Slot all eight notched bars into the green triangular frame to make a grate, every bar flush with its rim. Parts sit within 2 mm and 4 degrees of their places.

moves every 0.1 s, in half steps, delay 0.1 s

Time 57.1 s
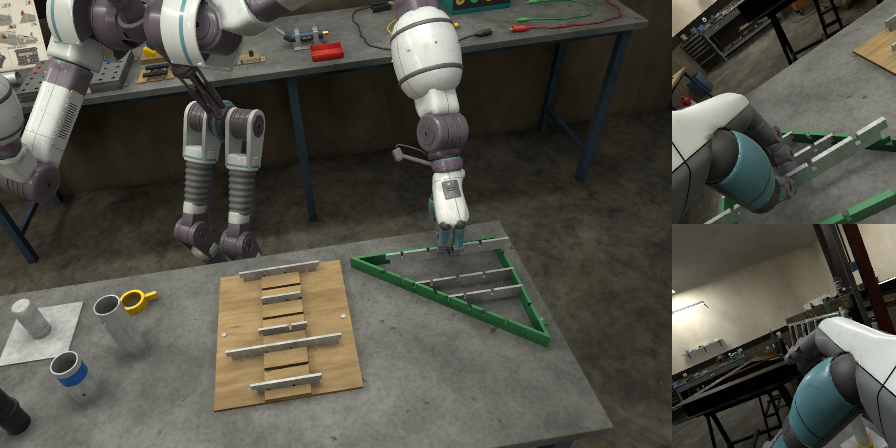C543 R315602451562541433444463426119t521486652i530630654m506630655e270699533 L544705447501600495486505599000t521453653i534433654m509433655e522574557

L492504494
L496506498
L500508500
L502508502
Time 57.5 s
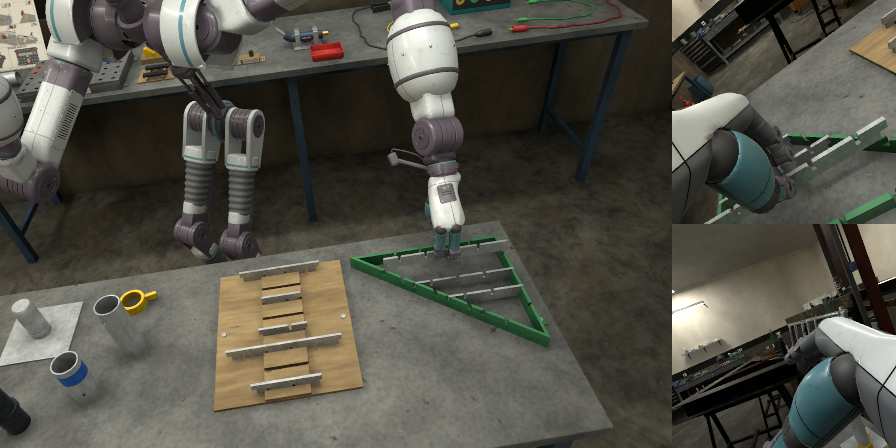C543 R314602451562541433444463426119t521486652i530630654m506630655e270699533 L543706446503600495487505599000t521453653i534433654m509433655e521573553

L500510500
L500508500
L500510500
L500508500
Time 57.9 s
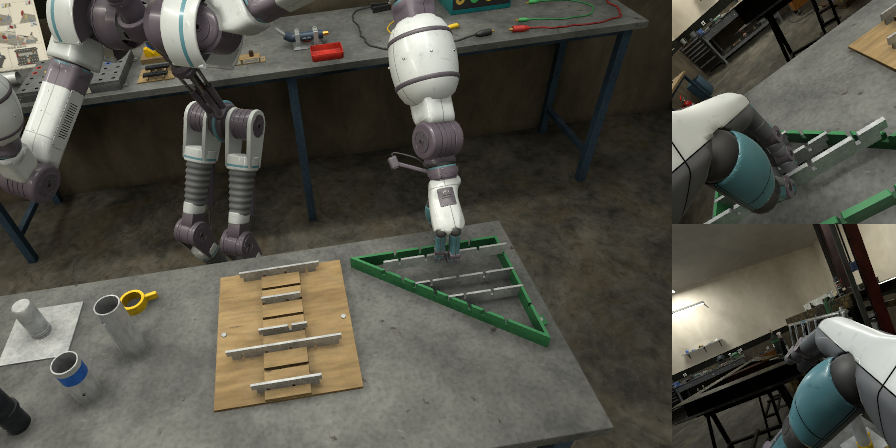C543 R315602451562541433444463426119t521486652i530630654m506630655e270699533 L543709446503600495487505599000t521453653i534433654m509433655e521575552

L500508500
L500508502
L500510502
L498510500
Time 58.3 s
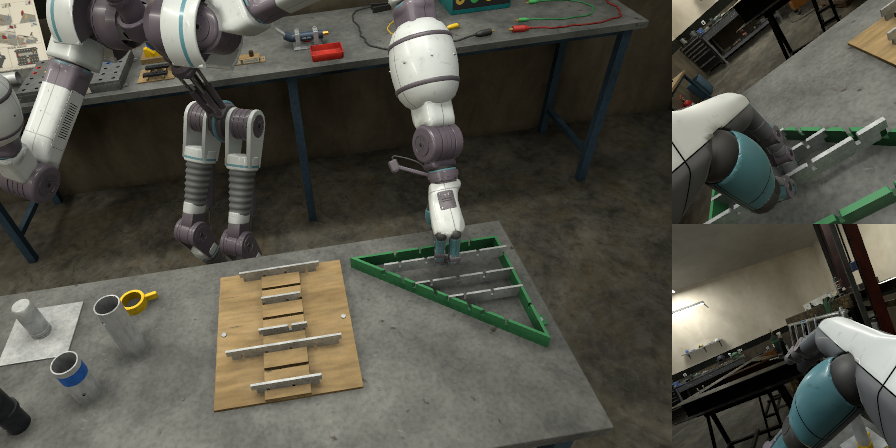C543 R315602451562541433444463426119t521486652i530630654m506630655e270699533 L543711446503600495487505599000t521453653i534433654m509433655e522576552

L500508500
L500508500
L500508500
L498510500
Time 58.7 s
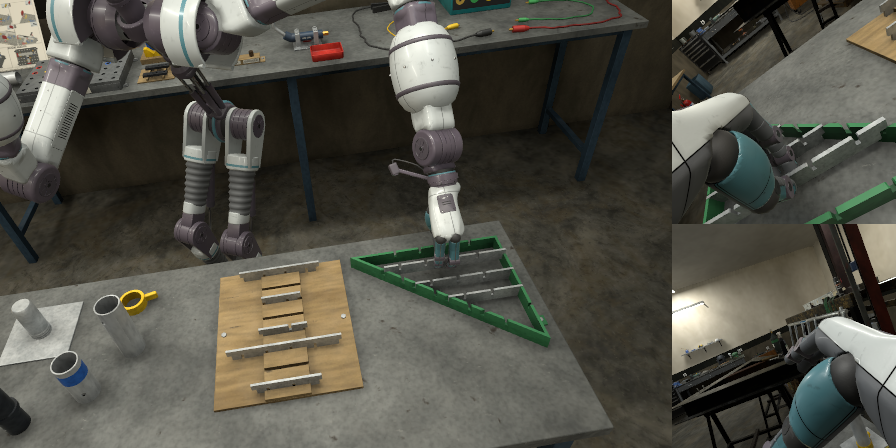C543 R315602451562541433444463426119t521486652i530630654m506630655e270699533 L543713446503600495487505599000t521453653i534433654m509433655e522578551

L500510502
L500510502
L500506500
hold
